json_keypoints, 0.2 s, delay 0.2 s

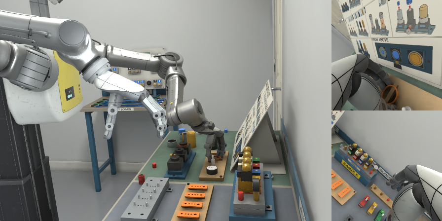R 422 -449 306, 0 0 -100, 100 0 0, 104, tips 9 -10 133, 25 112 135, 7 113 135, -11 113 131. L 625 69 30, 0 0 -100, -64 -76 0, 39, tips 14 -22 134, 25 -78 135, 7 -77 135, -11 -43 71. Base. Camera 570 -1200 535, -9 97 -24, 99 8 -8
{"right": {"points": [422.2, -448.9, 426.1, 360.1, -448.9, 306.3, 483.8, -448.9, 306.0], "thumb": [8.8, -10.0, 133.1], "index": [24.9, 112.3, 134.9], "middle": [6.5, 112.7, 135.3], "ring": [-11.4, 113.1, 131.3]}, "left": {"points": [625.4, 69.1, 149.9, 606.2, 46.1, 30.0, 644.6, 91.6, 29.9], "thumb": [13.9, -22.1, 134.4], "index": [25.5, -77.9, 135.2], "middle": [6.9, -77.5, 135.2], "ring": [-10.7, -43.4, 71.3]}, "base": [0.0, 0.0, 0.000]}

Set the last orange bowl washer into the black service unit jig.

{"right": {"points": [422.6, -448.7, 426.1, 360.5, -448.7, 306.3, 484.2, -448.7, 306.0]}, "left": {"points": [625.8, 69.6, 149.0, 613.0, 54.2, 29.0, 638.8, 84.9, 29.0], "thumb": [14.4, -26.2, 134.5], "index": [25.6, -72.5, 135.4], "middle": [6.9, -74.4, 135.0], "ring": [-10.8, -43.4, 70.8]}, "base": [-0.1, -0.1, 0.000]}
